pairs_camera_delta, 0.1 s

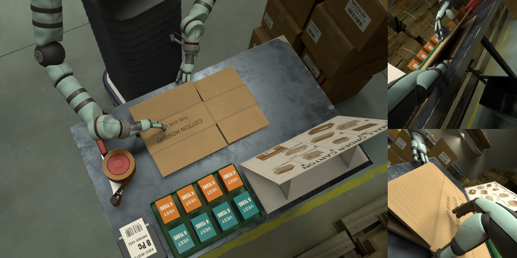R -154 8 1360, 27 30 91, 94 -30 -18, 81, tips 12 -11 103, 18 89 104, 4 89 105. L -28 -194 1501, -4 57 82, 4 -82 57, 25, tips 47 -87 62, 22 -120 82, 3 -130 85. Base. Camera 2092, 2 -37 -93

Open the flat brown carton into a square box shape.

R: position x=+8 y=-3 z=+1 rotation rx=+0.1 ry=+0.1 rz=+0.0 thumb thumb_x=+0 thumb_y=+0 thumb_z=+0 index index_x=+0 index_y=+0 index_z=+0 middle middle_x=+1 middle_y=+0 middle_z=+1 | L: position x=+0 y=+0 z=+8 rotation rx=+2.6 ry=+0.2 rz=+0.2 grip=-14 thumb thumb_x=+0 thumb_y=+0 thumb_z=+0 index index_x=-1 index_y=+3 index_z=+3 middle middle_x=+4 middle_y=+18 middle_z=+16 | base forward=+0 left=+0 turn_left=+0.0
